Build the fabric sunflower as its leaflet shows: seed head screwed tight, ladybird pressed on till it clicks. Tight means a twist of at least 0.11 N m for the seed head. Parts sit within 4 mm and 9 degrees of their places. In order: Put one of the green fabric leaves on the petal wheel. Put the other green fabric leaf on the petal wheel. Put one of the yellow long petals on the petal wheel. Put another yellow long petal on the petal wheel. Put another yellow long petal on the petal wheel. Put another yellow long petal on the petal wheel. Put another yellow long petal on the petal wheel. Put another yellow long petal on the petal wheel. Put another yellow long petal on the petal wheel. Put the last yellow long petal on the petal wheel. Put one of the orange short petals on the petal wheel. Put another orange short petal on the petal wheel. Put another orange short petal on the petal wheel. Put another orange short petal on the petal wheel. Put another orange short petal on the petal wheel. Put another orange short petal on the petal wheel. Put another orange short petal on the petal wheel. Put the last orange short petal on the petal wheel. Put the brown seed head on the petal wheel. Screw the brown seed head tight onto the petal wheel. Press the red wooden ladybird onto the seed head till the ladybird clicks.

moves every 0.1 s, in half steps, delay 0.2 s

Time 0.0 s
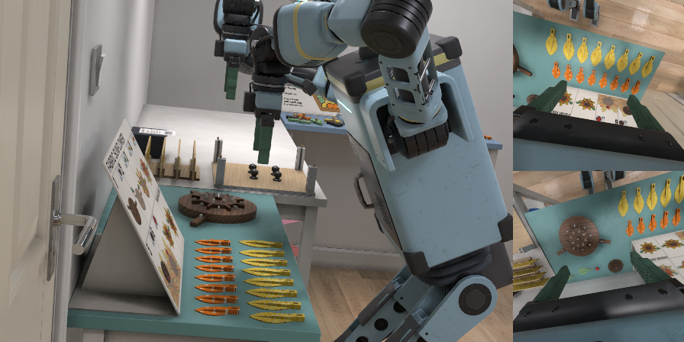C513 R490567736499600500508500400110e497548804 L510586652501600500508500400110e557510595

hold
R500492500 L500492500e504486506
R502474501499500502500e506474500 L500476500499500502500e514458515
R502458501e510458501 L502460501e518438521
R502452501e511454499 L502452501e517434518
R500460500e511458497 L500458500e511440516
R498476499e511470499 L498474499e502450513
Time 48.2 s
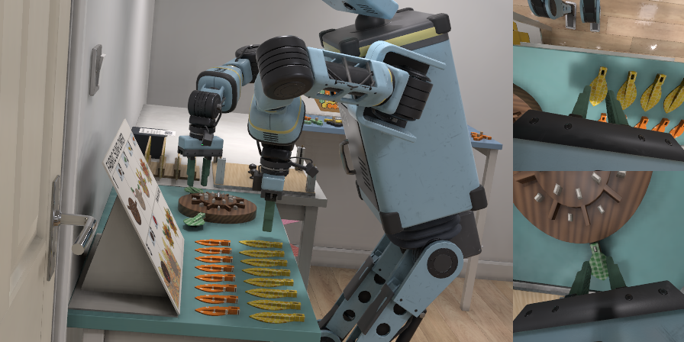C513 R473636790500600500412500453029e503560858 L520637703500600500494500400028e516539639

R519408576501426498500
R522424594501422498500 L501510498
R523436602501420498500 L503530497
R522442604501422498500e584478570 L503540497
R522446600501430498500e582482559 L501536496
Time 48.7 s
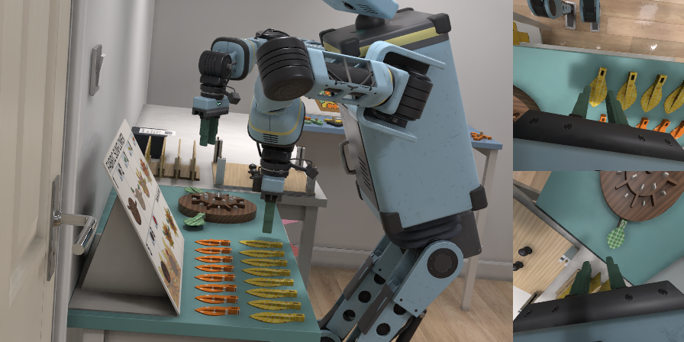C513 R478609812499600500463500407029e519547878 L521640703500600500494500400028e516541640

R520454587501446498500 L501526498
R513468563501464498500
R508482539500480500500
R503492516
hold
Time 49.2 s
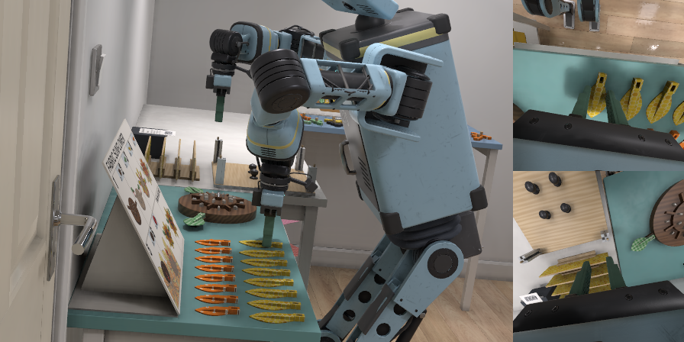C513 R482598832500600500507500400029e536545889 L521646702500600500494500400028e515545640

hold
hold
L500500500500500500478
hold
hold
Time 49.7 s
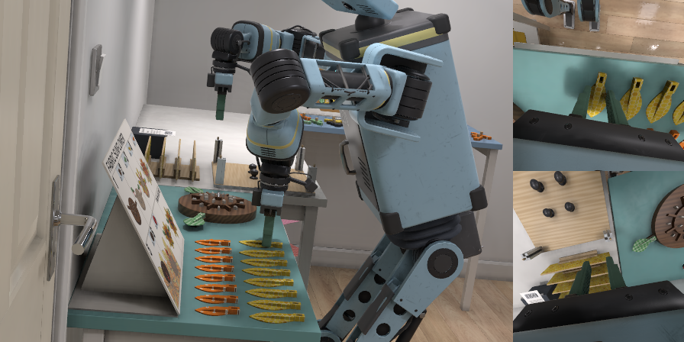C513 R482598833499600500507500400029e536545889 L521646702500600500494500400021e515545640

hold
L500490500
L500470500
L497444491500498500500
L494422475498492499500
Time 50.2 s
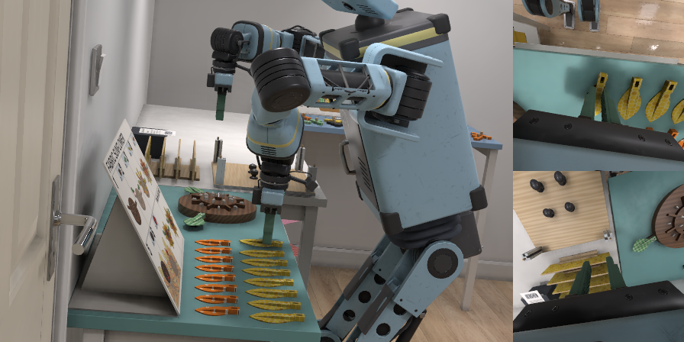C513 R482598833500600500507500400029e536545889 L521643702500600500494500400011e515543640

L489414456498488499500
L484420440500486500500e582446430
Re500500500 L482432433500488500500e590466431
L484448440500490500500e579480446
L489468458e554492465
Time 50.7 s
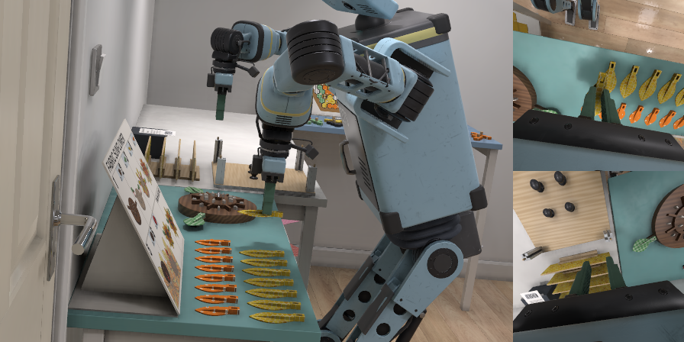C513 R482598833499600500507500400029e536545889 L517622690499600501504501400011e534528625

R499500502 L494486481498498499500
hold
hold
hold
hold
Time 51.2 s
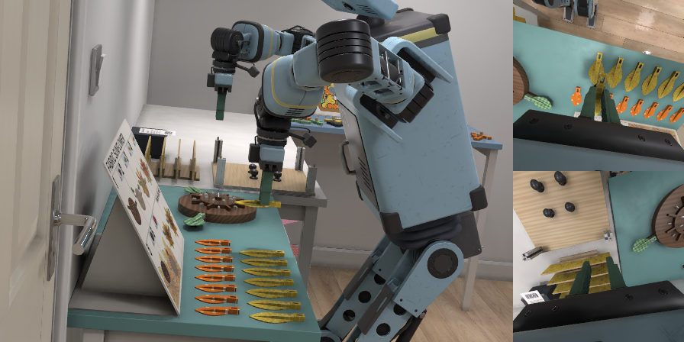C513 R482598833500600500507500400029e536545889 L516618684500600500507500400011e540527620

L501500498500498500500
L498498493
L496498486500496500500
L496496480500492500500
L496494473500490500500e528494484
L494494466500488500500e533494484
L495492465500486500500e535498484
